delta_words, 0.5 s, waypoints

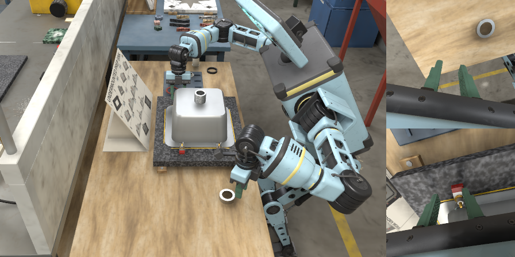R -38 997 1449, 0 98 -20, 100 1 3, 42. L 181 886 781, 0 100 0, 50 0 87, 31. Base. Camera 1076, 2 63 77, 100 -3 0

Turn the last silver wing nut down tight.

R left 1 up 1 near 38 tipaway 0 open 1 B500500500
